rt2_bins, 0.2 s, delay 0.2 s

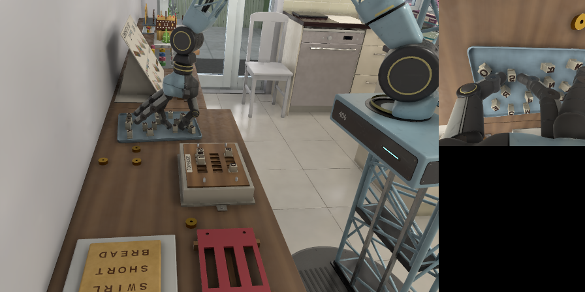R 597 -342 35, 12 0 -99, 99 -2 12, 21, tips 0 -23 176, 30 125 157, 0 21 178, -30 125 156. Base. Camera 728 715 545, -23 -84 -48, -97 23 7

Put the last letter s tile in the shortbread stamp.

0 128 128 128 128 128 128 233 128 130 128 128 128 128 128 126 128 128 128 128 128 128 128
